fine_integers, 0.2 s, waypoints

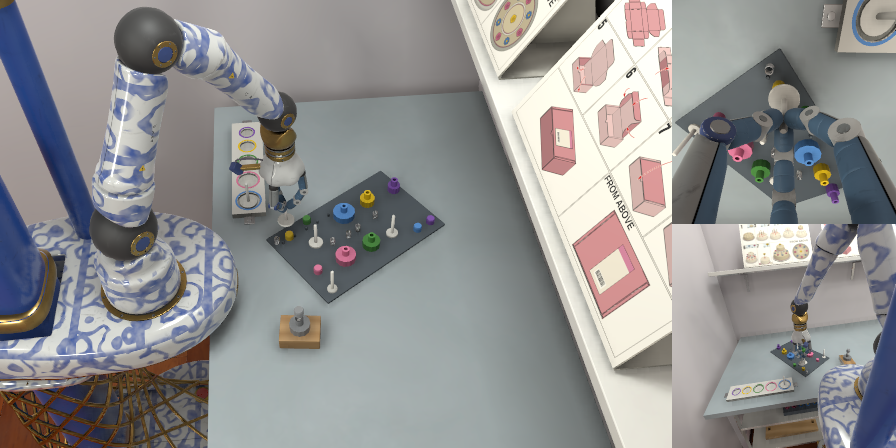R 336 195 110, 1 -1 -100, 50 87 0, 3, tips 0 -10 146, 8 4 146, -8 5 146. Base. Camera 337 -819 1220, 7 65 -76, 99 -10 0
33638,19548,11021,8051,30298,-60,276,0,-971,14555,803,430,14574,-809,461,14599,0,0,0

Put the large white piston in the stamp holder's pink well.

31417,24319,12298,8060,30339,-45,0,0,-549,14353,110,37,14179,-119,54,14205,1,0,1
